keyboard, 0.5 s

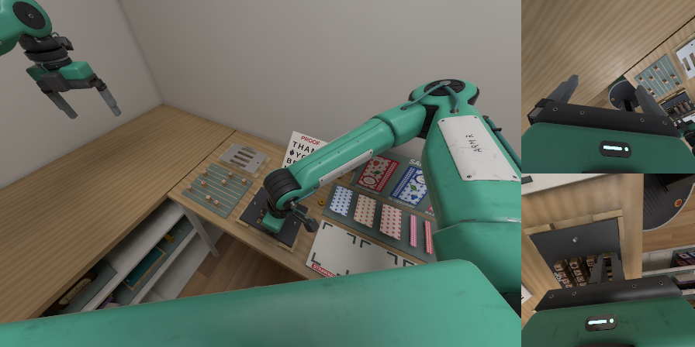R 50 527 227, 0 100 0, -50 0 -87, 13. L -478 265 458, 0 100 0, 99 0 12, 110. Camera 563, 0 76 65, 100 0 0

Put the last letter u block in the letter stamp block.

R> r3 z15
